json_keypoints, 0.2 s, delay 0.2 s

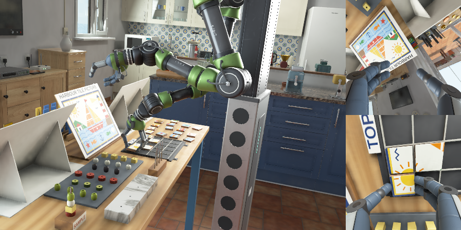R 379 64 26, 5 2 -100, -98 -17 -5, 45, tips 0 -32 145, 12 29 146, -12 30 147. L 433 264 366, 75 -3 -66, 39 82 42, 53, tips 0 36 145, 12 -35 147, -12 -34 146. Base. Camera -377 1320 588, 40 -88 -26, -90 -43 9
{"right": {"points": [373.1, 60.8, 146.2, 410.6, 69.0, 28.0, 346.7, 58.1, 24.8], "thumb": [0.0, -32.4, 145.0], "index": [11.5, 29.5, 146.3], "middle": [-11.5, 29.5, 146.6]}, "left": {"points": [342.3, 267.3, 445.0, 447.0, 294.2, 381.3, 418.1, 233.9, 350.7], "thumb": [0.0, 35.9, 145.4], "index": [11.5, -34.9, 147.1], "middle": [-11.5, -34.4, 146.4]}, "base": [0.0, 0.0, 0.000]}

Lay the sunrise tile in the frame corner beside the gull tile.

{"right": {"points": [372.9, 60.6, 143.7, 413.7, 69.5, 25.6, 343.4, 57.5, 22.0], "thumb": [0.0, -36.1, 145.2], "index": [11.5, 33.9, 146.5], "middle": [-11.5, 33.9, 146.7]}, "left": {"points": [342.2, 267.3, 445.0, 447.1, 294.5, 381.5, 417.9, 233.7, 350.6], "thumb": [0.0, 35.6, 145.4], "index": [11.5, -35.5, 146.3], "middle": [-11.5, -34.4, 146.5]}, "base": [0.1, 0.1, 0.000]}
